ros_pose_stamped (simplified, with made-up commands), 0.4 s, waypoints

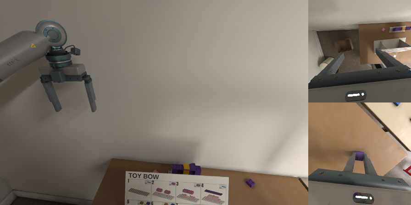R 265 -674 786, -1 0 -100, -91 -41 1, 31. L 599 311 1279, 0 0 -100, 0 -100 0, 128. Base. Camera 145 -1 1569, 86 2 -50, 2 -100 0
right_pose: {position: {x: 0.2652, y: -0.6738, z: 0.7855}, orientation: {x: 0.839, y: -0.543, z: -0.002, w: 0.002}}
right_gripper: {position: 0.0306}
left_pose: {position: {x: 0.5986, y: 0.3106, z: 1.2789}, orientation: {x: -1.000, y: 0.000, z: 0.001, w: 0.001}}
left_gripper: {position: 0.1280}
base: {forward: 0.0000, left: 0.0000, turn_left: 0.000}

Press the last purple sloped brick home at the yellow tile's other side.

right_pose: {position: {x: 0.3045, y: -0.6331, z: 0.8455}, orientation: {x: 0.839, y: -0.544, z: -0.001, w: 0.002}}
right_gripper: {position: 0.0209}
left_pose: {position: {x: 0.5980, y: 0.3111, z: 1.2792}, orientation: {x: -1.000, y: 0.000, z: 0.000, w: 0.000}}
base: {forward: 0.0007, left: 0.0005, turn_left: -0.001}
